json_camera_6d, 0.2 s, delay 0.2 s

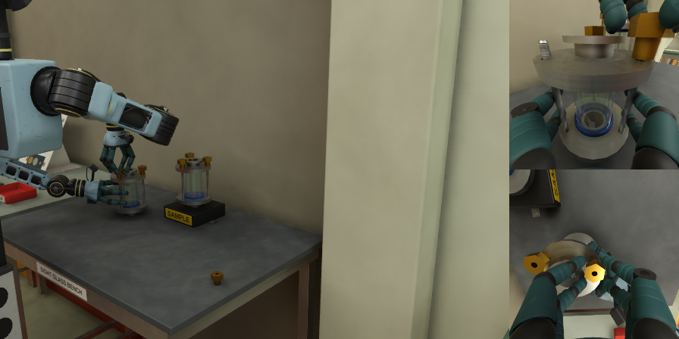R -457 -3 1667, 0 96 26, -67 20 -71, 21, tips 19 -19 131, 19 18 131, -19 19 131, -19 -19 131. L -454 83 1735, 97 12 20, 16 26 -95, 84, tips 19 50 132, 19 -51 132, -19 -51 132, -19 50 132. Base. Camera 617, 0 -96 -27
{"right": {"position": [-0.457, -0.003, 1.667], "rotation": [0.741, 0.175, -0.648, -0.671, 0.198, -0.714], "gripper": 0.021, "thumb": [0.019, -0.019, 0.131], "index": [0.019, 0.018, 0.131], "middle": [-0.019, 0.019, 0.131], "ring": [-0.019, -0.019, 0.131]}, "left": {"position": [-0.454, 0.083, 1.735], "rotation": [0.166, -0.957, -0.237, 0.162, 0.263, -0.951], "gripper": 0.084, "thumb": [0.019, 0.050, 0.132], "index": [0.019, -0.051, 0.132], "middle": [-0.019, -0.051, 0.132], "ring": [-0.019, 0.050, 0.132]}, "base": [0.000, 0.000, 0.000]}

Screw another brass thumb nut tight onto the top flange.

{"right": {"position": [-0.457, -0.003, 1.667], "rotation": [0.944, -0.090, 0.316, 0.328, 0.248, -0.911], "gripper": 0.021, "thumb": [0.019, -0.018, 0.131], "index": [0.019, 0.018, 0.131], "middle": [-0.019, 0.019, 0.131], "ring": [-0.019, -0.019, 0.131]}, "left": {"position": [-0.455, 0.083, 1.735], "rotation": [0.168, -0.958, -0.234, 0.163, 0.261, -0.952], "gripper": 0.069, "thumb": [0.019, 0.028, 0.132], "index": [0.019, -0.020, 0.131], "middle": [-0.019, -0.023, 0.131], "ring": [-0.019, 0.024, 0.131]}, "base": [0.000, 0.000, 0.000]}
